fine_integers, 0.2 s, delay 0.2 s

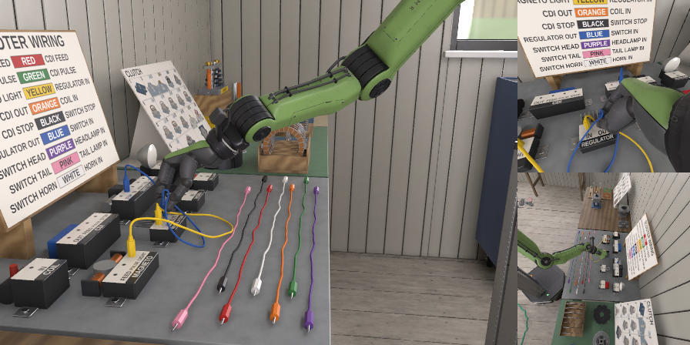R 517 -541 55, 57 6 -82, 12 -99 0, 0, tips 15 36 124, 16 56 126, 6 44 69, -10 40 61. Base. Camera 999 173 358, -69 -67 -28, -70 71 0
51726,-54051,5464,-29624,-1739,-9300,0,1452,3623,12401,1615,5641,12550,598,4394,6882,-984,4025,6069,0,0,0

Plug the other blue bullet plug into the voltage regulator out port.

51387,-53942,3948,-29547,-1975,-9164,0,1996,7029,10725,2324,2325,10646,599,4397,6534,-984,4076,5773,-31,0,1
